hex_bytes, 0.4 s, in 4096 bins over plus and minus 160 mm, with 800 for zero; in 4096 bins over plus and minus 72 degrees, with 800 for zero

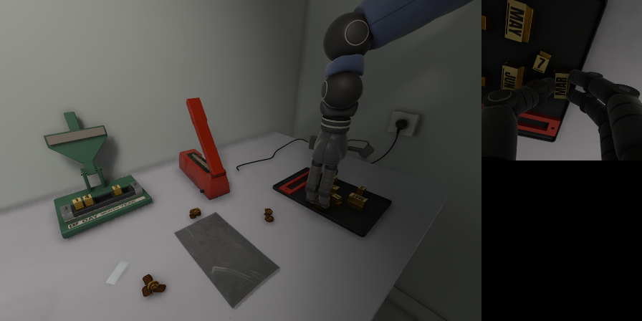R 210 329 469, 0 100 0, -59 0 -81, 14, tips 0 -19 176, 15 18 178, -15 18 178. Base. Camera 370, 0 44 90, 100 0 0

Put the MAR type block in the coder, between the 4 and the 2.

7948C766881E7CF7B0FF38008008008007F47FC800800800800800800
